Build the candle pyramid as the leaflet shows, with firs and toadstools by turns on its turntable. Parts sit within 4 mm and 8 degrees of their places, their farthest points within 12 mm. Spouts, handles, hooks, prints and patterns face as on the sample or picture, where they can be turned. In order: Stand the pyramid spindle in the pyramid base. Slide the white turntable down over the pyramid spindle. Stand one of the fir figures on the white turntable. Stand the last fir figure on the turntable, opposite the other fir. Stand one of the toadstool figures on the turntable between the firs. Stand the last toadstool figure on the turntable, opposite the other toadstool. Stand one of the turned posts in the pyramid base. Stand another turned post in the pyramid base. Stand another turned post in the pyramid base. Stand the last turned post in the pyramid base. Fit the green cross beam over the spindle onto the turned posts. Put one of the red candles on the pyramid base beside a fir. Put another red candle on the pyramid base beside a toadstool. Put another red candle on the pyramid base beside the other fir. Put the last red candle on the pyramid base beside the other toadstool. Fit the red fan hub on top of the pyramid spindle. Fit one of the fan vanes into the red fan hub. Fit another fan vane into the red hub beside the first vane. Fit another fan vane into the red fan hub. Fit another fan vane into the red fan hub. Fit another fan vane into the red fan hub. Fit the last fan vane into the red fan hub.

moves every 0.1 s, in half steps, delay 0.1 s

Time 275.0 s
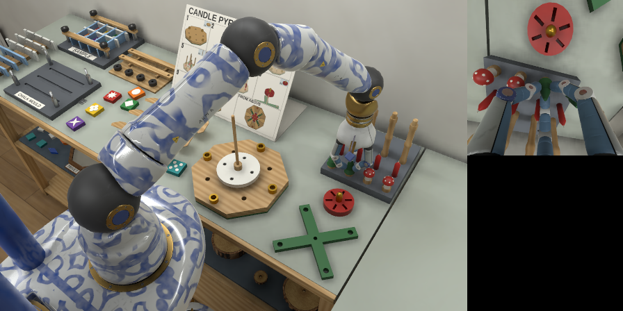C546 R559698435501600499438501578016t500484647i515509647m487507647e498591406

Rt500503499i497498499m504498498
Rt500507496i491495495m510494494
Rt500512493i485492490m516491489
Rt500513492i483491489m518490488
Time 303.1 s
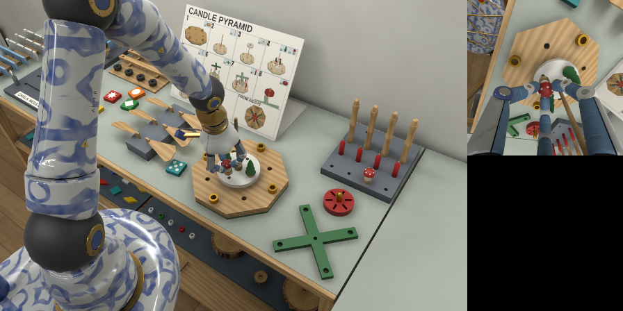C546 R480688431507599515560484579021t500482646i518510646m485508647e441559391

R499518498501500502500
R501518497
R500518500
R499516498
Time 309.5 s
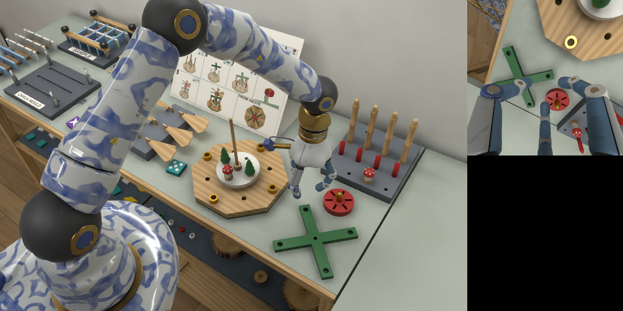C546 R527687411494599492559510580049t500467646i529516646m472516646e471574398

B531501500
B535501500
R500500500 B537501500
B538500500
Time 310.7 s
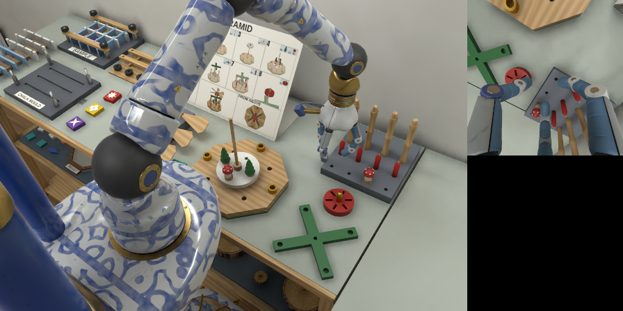C546 R546688438493599492559511580049t500467646i529516646m472516646e490574425

hold
hold
hold
R504492499
R511486494
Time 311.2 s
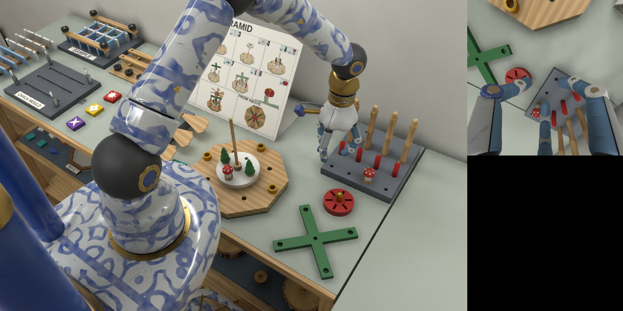C546 R546688437493599492559511580049t500467646i529516646m472516646e490574425

R528488489
R545496482
R560508477
R569518472
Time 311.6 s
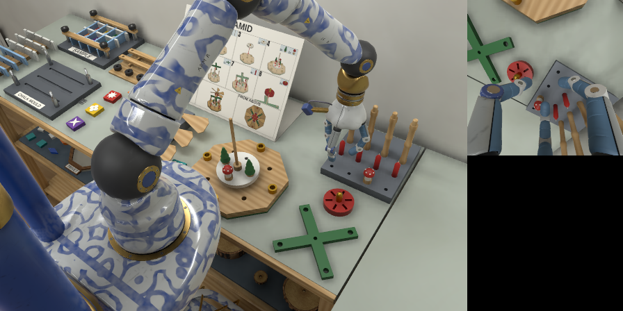C546 R551686435493599492559511580049t500467646i529516646m472516646e493575423

R567520472
R558518477
R541514483
R526510490
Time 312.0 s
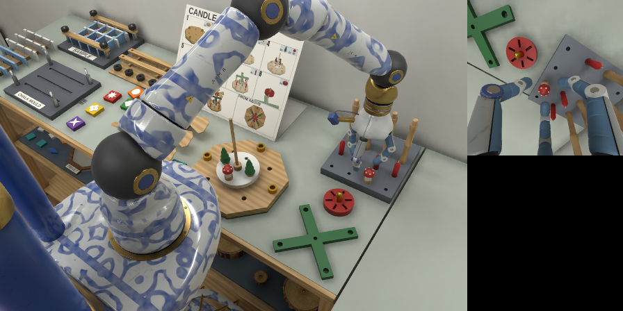C546 R565689429493599491559511580049t500467646i529516646m472516646e503584419

R513504496
hold
hold
hold
hold
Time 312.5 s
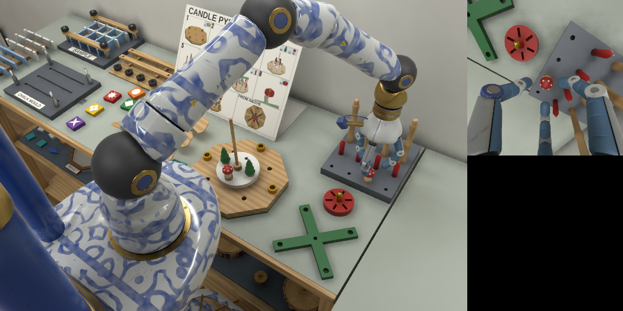C546 R569691428493599491559511580049t500467646i529516646m472516646e506586418

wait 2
R499506498t500505500i496498500m504498500
R501516497499500498500
R502524499t500505500i496498500m504498500
R500526500t500505500i496498500m504498500
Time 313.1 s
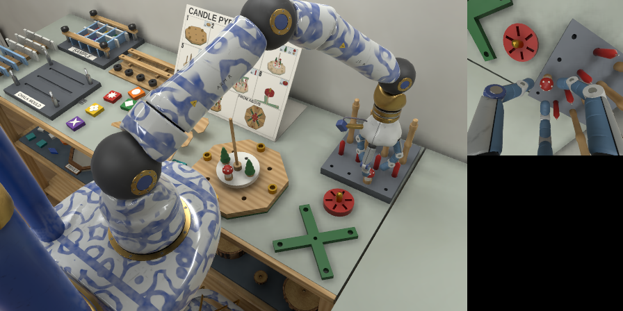C546 R569693428494599491559510580042t500472646i526515646m475515646e506587419

R499524498t500505500i496498500m504498500
R500518500t500505500i496498500m504498500
Rt500505500i496498500m504498500
R500502500t500505500i496498500m504498500
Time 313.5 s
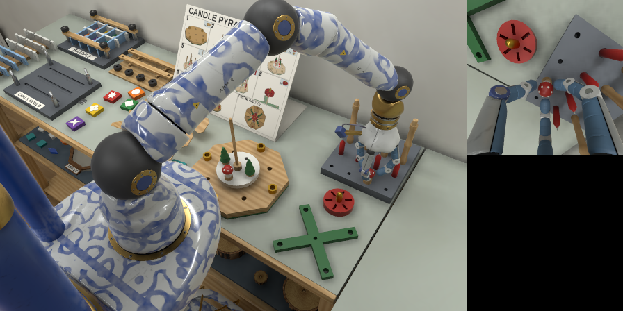C546 R569698428494599491559511580032t500478646i521512646m479512646e507590419

Rt500505500i496498500m504497500
Rt500505500i496498500m504497500
Rt500500501i496497500m504497500
Rt500504498i494497497m505497497
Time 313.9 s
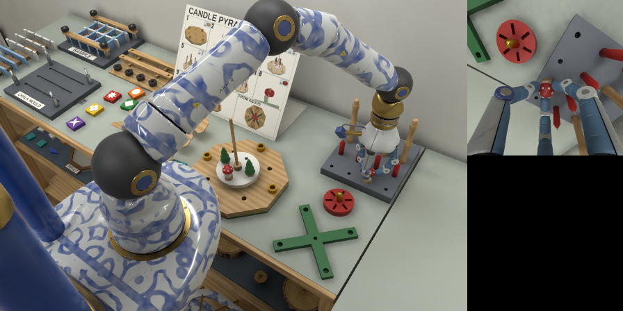C546 R569698428494599491559510580024t500482647i518511647m482510647e507590419

Rt500509495i489493494m511494494
Rt500514493i484491491m516492491
R500498500
R500488500t500512494m515491492
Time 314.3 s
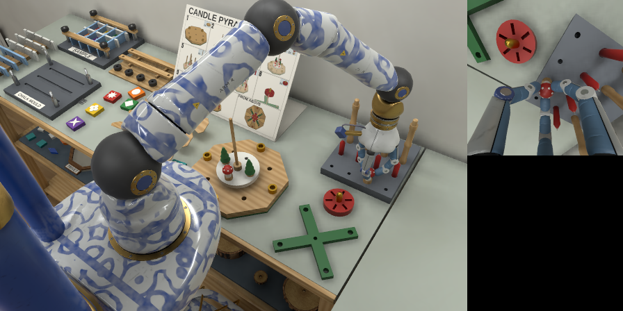C546 R569698428494599491559510580021t500483646i517510646m484510646e507590419

R498476501
R492470507500498500500
R481470519500494500500
R459476536498488501500e466474524
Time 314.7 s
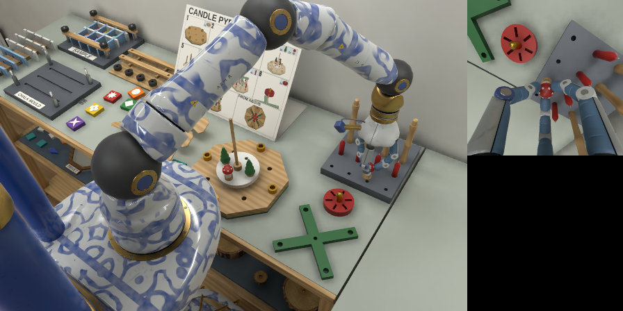C546 R568693429494599491559510580021t500484646i517510646m484510646e506587419

R439482553499484503500e453472532
R422486558499484503500
R409486558499482503500
R402486554499480503500
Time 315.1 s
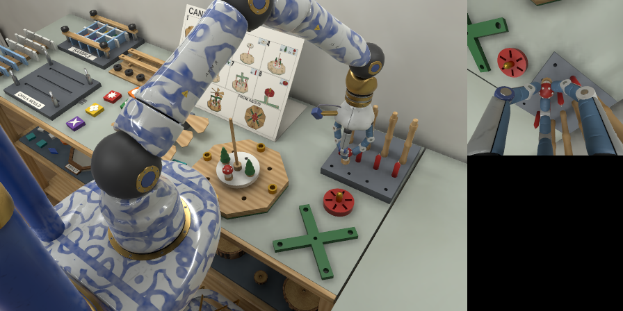C546 R554689440495599490549511587021t500484646i517510646m484510646e497581425

R399486547499480503500
R396486537497480503500
R392484530497482503500
R391484520499482503500
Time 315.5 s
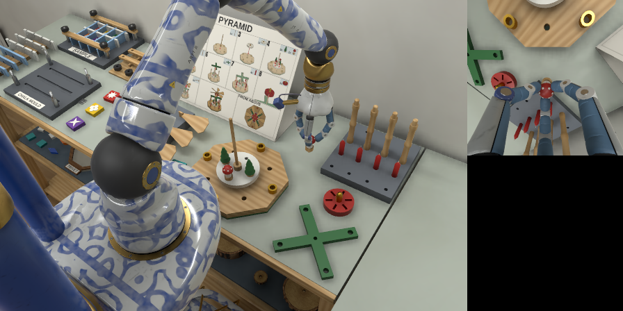C546 R531686450495599488535513593021t500484646i517510646m484510646e483572429

R392486511499480503500e432462498
R391486501497480503500
R393488494497482503500
R406494488497484505500
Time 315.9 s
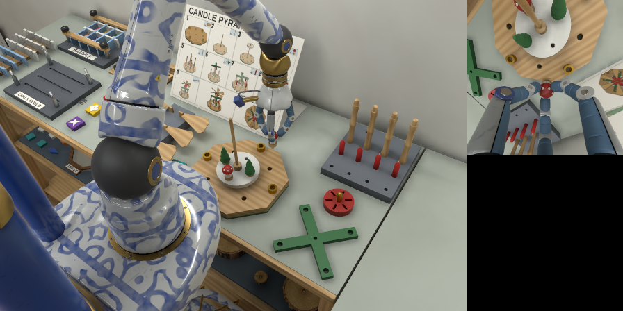C546 R507683452496599486521514597021t500484646i517510646m484510646e468563428

R424502486499486504500
R451514490499490503500
R475518495499494503500
R491514499
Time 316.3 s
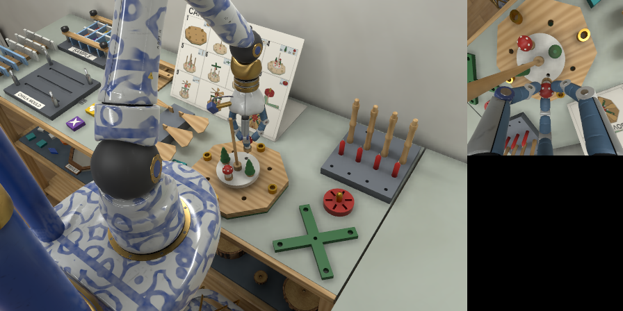C546 R493685449496599485512515598021t500484646i517510646m484510646e460558426

hold
hold
hold
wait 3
R503508501498500501500
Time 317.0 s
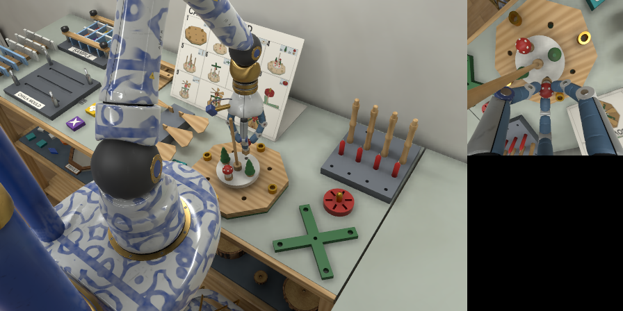C546 R492686449495599485511516598021t500484646i517510646m484510646e461559427

R504516501497500503500
R504518501
R502514499
R500516500
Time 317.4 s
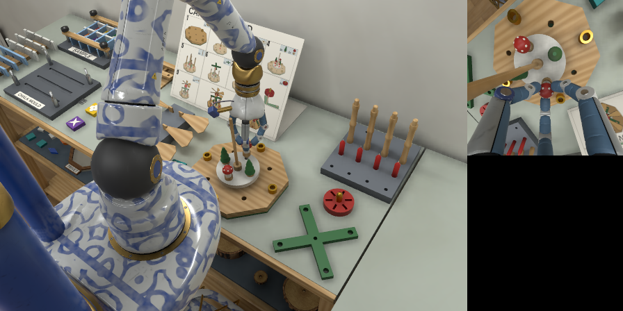C546 R493688449494598483511517598021t500484646i517510646m484510646e462561429

R500518500
R500518500
R500516500
R500512500
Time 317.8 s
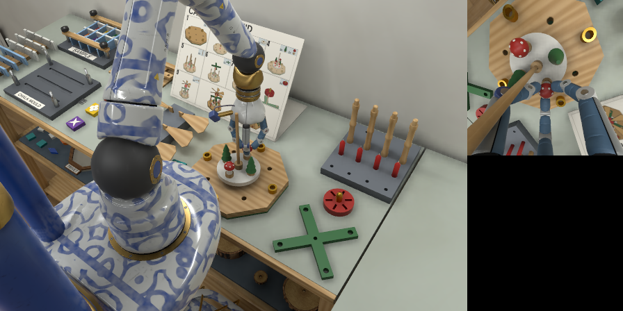C546 R493692449494598483511517598021t500484646i517510646m484510646e463564430

hold
R502500499
R502498499
hold
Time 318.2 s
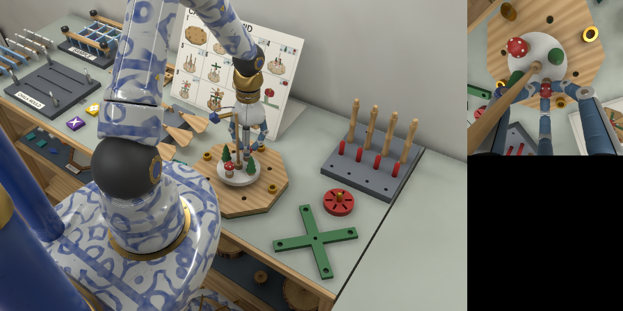C546 R493693449494598483511517598021t500483646i517510646m484509646e464564431

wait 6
Rt500506497i492495496m508496496
Rt500501500i499500500m501500500
Rt500499500i501501500m499500500
Rt500499500i501501500m499501500
R500500500t500498500i501501500m498501500
Rt500498500i502501500m498501500
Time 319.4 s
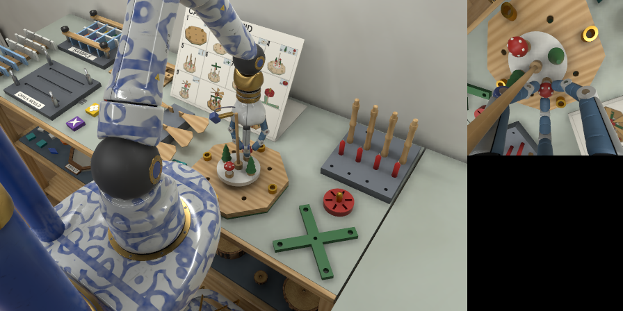C546 R493693449494598483511517598025t500481646i519510646m482510646e464564431

Rt500491500i506504500m494504500
Rt500492500m495503500
Ri503502500
hold
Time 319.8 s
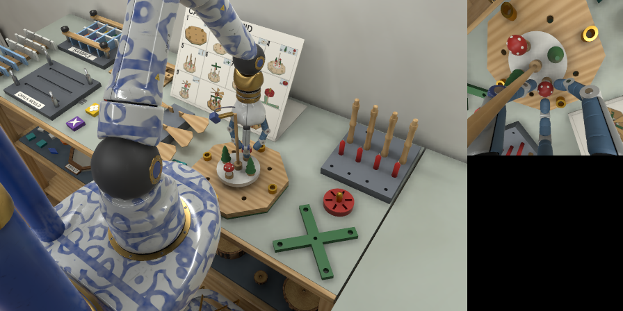C546 R493693449494598483511517598037t500474647i523513646m478513646e464564431

hold
hold
R501494502
R501484502
R501476504
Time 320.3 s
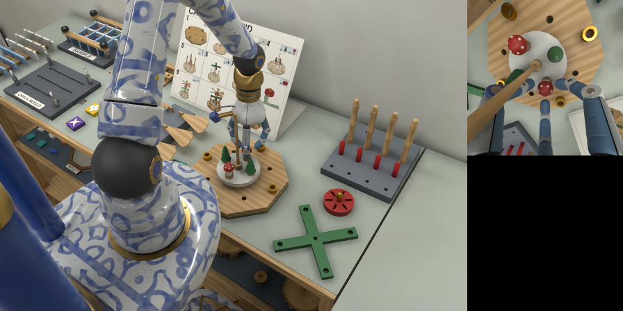C546 R494692450494598483511517598040t500472647i524514646m476514646e464564431

R501474504
R501480504
hold
hold
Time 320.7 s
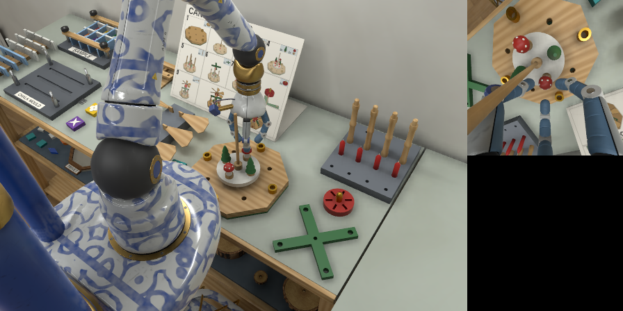C546 R494688450494598484511517598040t500472647i524514646m476514646e463561428

hold
R513494500502502499500t500494500i505503500m495503500
R528488502502504499500t500489500i510506500m490506500
R549480503501508497500t500485500i514508500m486508500
R569472507503512497500t500488500i512507500m488507500
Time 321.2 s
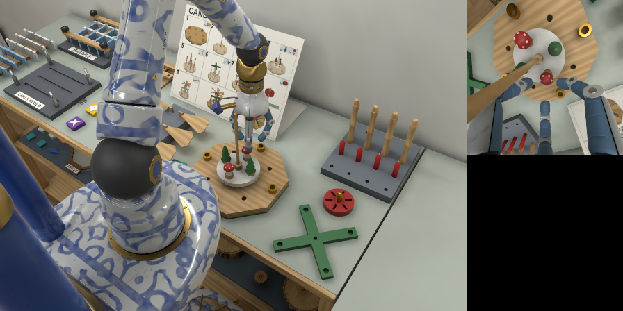C546 R497687451494599484512516598049t500466647i528516647m472516646e464561428

R585466509505516496500e525504494
R597462507505518494500
R599460508505518494500
R599460508505518496500t500499500
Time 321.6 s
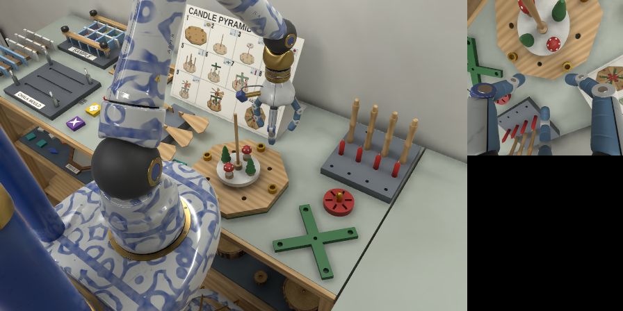C546 R514679452495599488524513596074t500455647i539523647m461523646e469562426

R599460508505518496500
R601462508505518494500
R601462508505518494500
R599460508507518496500
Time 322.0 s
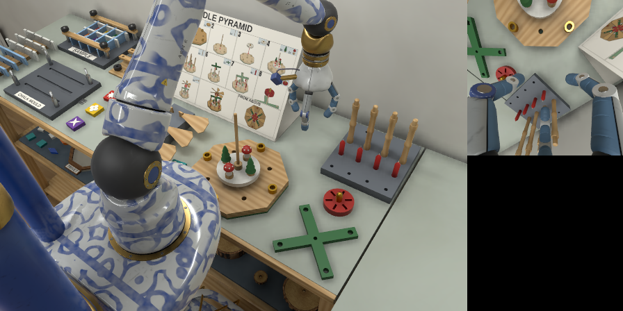C546 R536670454496600491537509592076t500454647i540523647m461523646e479566425

R599460508507516496500
R599462508505516496500
R597468507505518496500
R590476507507516496500
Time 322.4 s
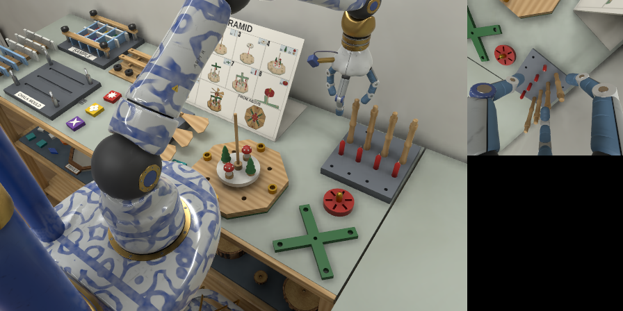C546 R558662456498600495549505587076t500454647i540523647m461523646e491574424

R571496507505512496500
R552516505505510496500
R528526504504508499500
R511526503504506499500
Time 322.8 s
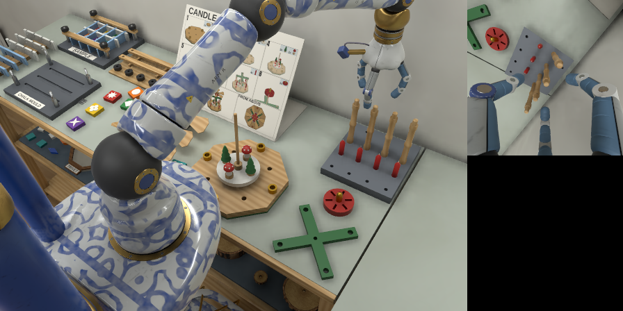C546 R574660457500600499558501582076t500454647i540523647m461523646e502586422

R504516501
hold
R500500500
hold
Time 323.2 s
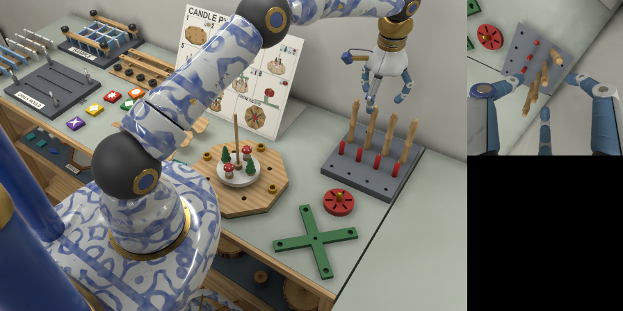C546 R576664457500600500560500580076t500454647i540523647m461523646e504588422

hold
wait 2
R497512499498500501500t500506500i495497500m505497500
R496526499497500499500t500511500i490494500m510494500
R496546501t500512500i490494500m510494500
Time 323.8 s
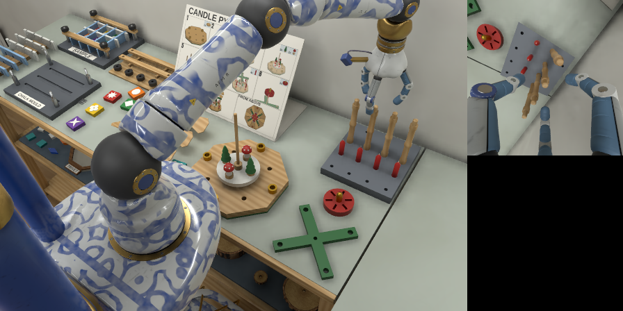C546 R575666457500600499560500580070t500457647i538522647m463522646e504588422

R498560501t500512500i490494500m510494500
R499572498t500512500i489494500m510494500
R499576498t500512500i489494500m510494500
R500568500t500512500i489494500m510494500e506536511
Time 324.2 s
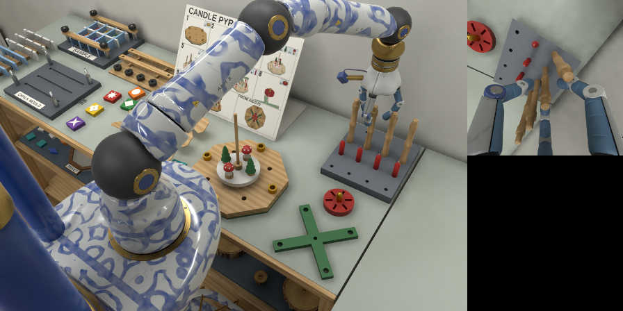C546 R575680457500600499560501580040t500473647i525514647m475514647e505593424

R500556500t500512500i489494500m511494500e505532509
R500540500t500505500i495497500m509495500e502524508
R499526498t500505500i495497500m505497500e503514503
Rt500502499i497498499m502499499
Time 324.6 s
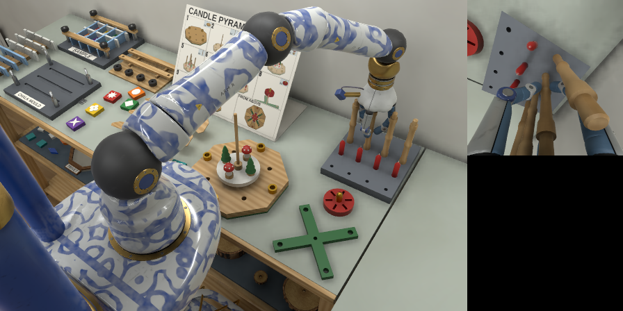C546 R575691457501600499560500580017t500484647i515509647m486508647e506600425

Rt500506497i493496496m505497496
R500500500t500508496i490494494m509495494
Ri490494494
hold
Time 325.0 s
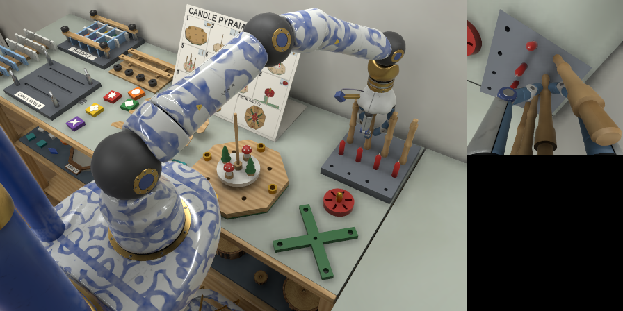C546 R575692457501600499560500580011t500487646i512507646m488507645e506600425

hold
R500488500
R500474500
R500460500
R498448501
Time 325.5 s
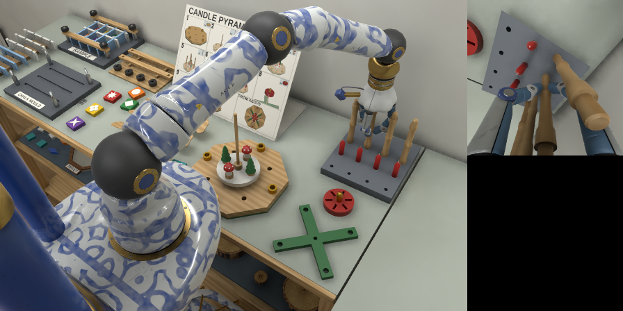C546 R575689457501600499560500580011t500487646i512507646m488507645e506599425

R496430499500502500500
R491412499
R480404498498506501500
R468408493498510501500
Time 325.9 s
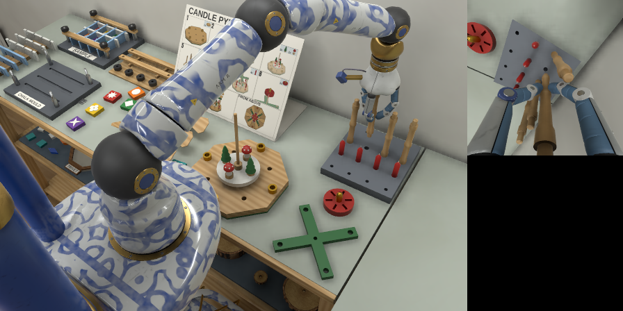C546 R574675457501600500560500580011t500487646i512507646m488507645e503590424

R455424491501516502500
R444446488501520502500
R437470486498522501500
R430490484498524501500
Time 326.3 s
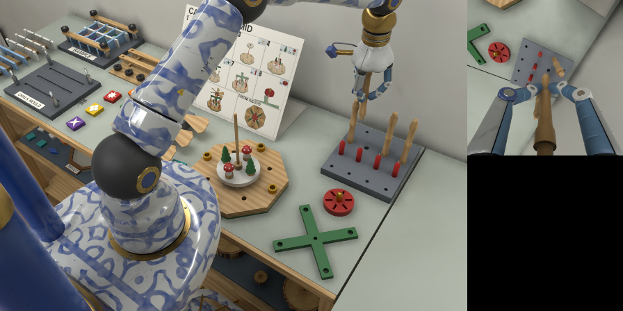C546 R565658455501600500569500572011t500487646i512507646m488507645e493575423

R419512484498526501500e437454505
R412528482498528501500e435460506
R410540482500530500500e442468504
R410546480501530502500
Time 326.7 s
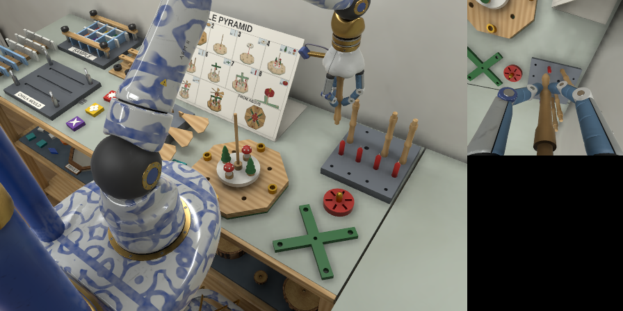C546 R550659452501600500580500560011t500487646i512507646m488507645e480564423

R412550480499530503500
R412552482498530501500
R412552482500530500500
R414550481500528500500
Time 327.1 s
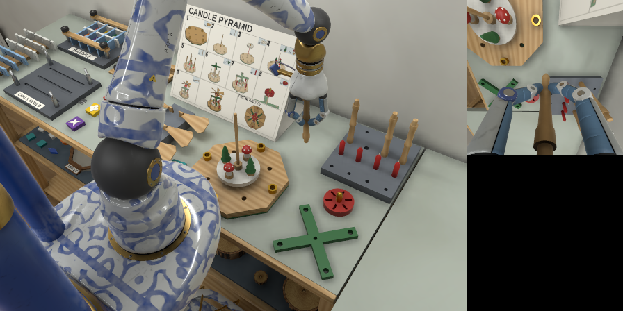C546 R528671448501600500593499537011t500487646i512507646m488507645e469559423

R423544482498526501500
R434538485498522501500
R453528490501516502500
R473518494501510502500
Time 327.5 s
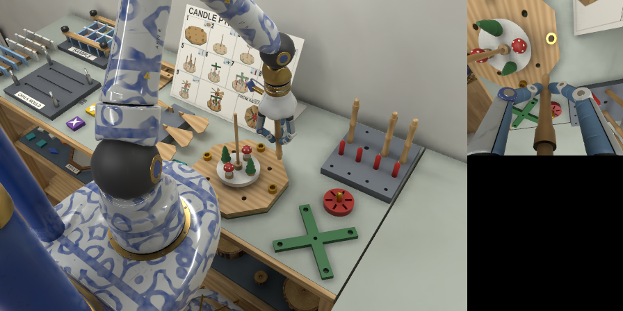C546 R511682444501600499598499518011t500487646i512507646m488507645e462558424

R487508498
Rt500507497m507496497
R500500500500500500500
hold
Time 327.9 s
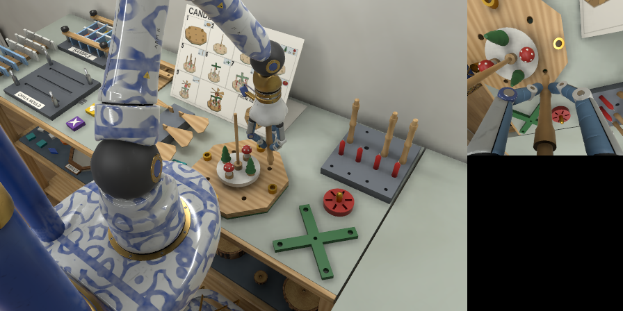C546 R507684444500600500599500514011t500488646i512507646m488507645e461558425

hold
hold
hold
R497510499501500502500
R497520499501500504500
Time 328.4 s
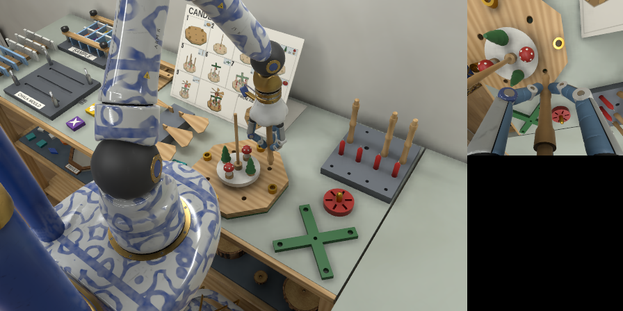C546 R507684444500600500599500514011t500488646i512507646m488507645e461558425

R500522500
R500518500503500501500
R499516498
R499514498
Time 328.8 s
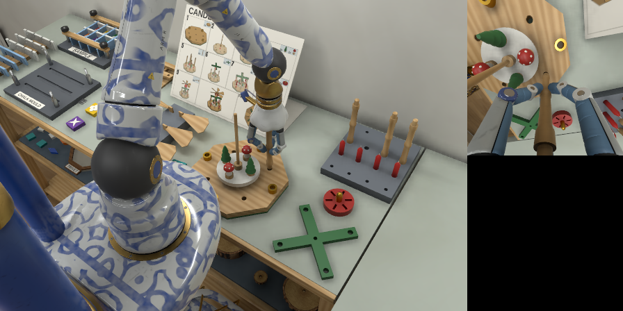C546 R507689444498600501599502514011t500488646i512507646m488507645e465560426

hold
hold
Rt500507496i493495496m508497496
hold
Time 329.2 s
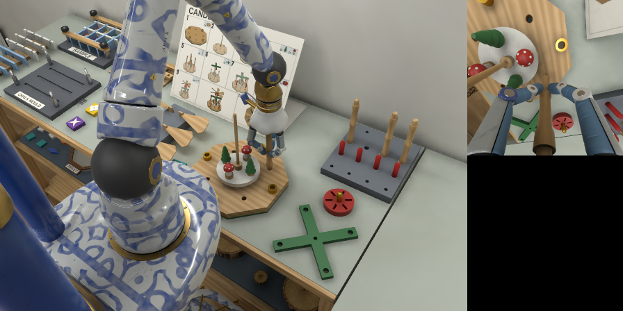C546 R507690444498600501599502514010t500488646i511507645m488506645e466561427

hold
hold
hold
hold
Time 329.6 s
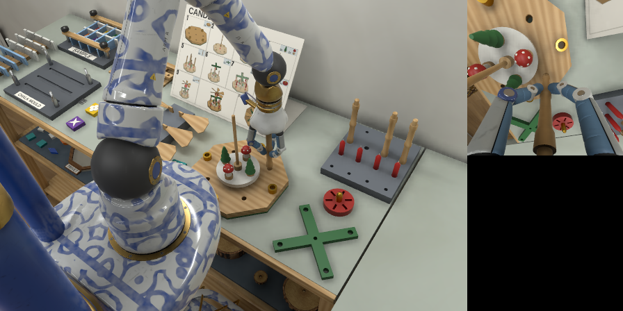C546 R507690444498600501599502514010t500488645i511507645m488507645e466561427

hold
R501508502498500501500
R501514502
R500520500
R500522500
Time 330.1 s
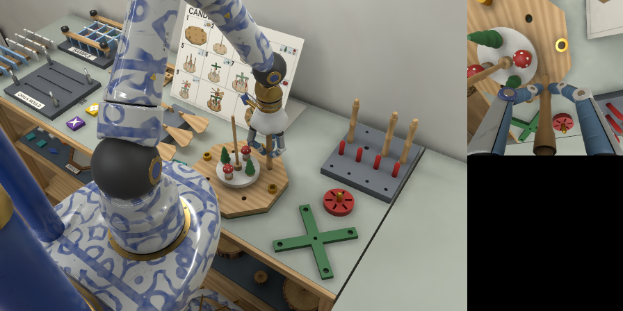C546 R507691444498600500599502514010t500488645i511507645m488507645e466562428

R500522500
R500522500
hold
Rt500506498i491495496m508495496
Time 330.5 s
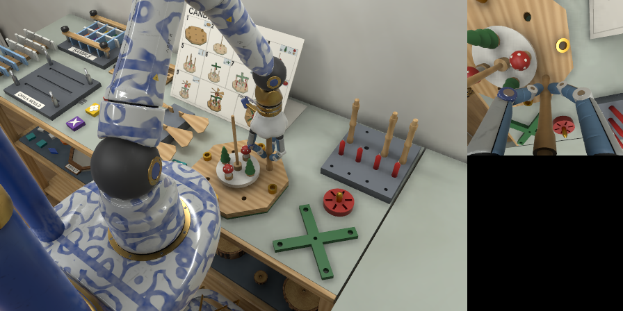C546 R507694444498600500599502514010t500488645i512507645m488507645e468563429

R500508500
R500504500
R500498500
R500496500
R500496500
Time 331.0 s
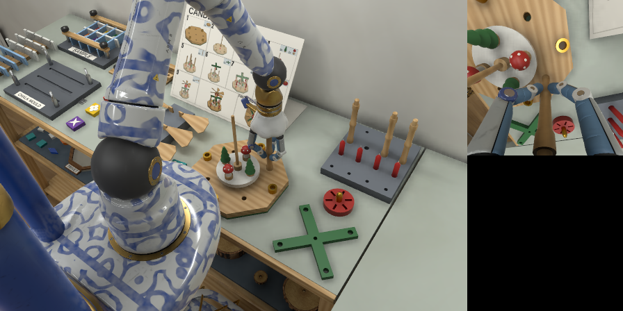C546 R507694444498600500599502514011t500488646i512507645m488507645e467563428

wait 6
Rt500503499i495497498m505498498
Rt500500499i499500500m501500500
Rt500499500i501500500m499500500
Rt500498500i501501500m499501500
Rt500498500i502501499m498501499
Rt500497500i502501500m498501500
Rt500491500i508504500m492505500
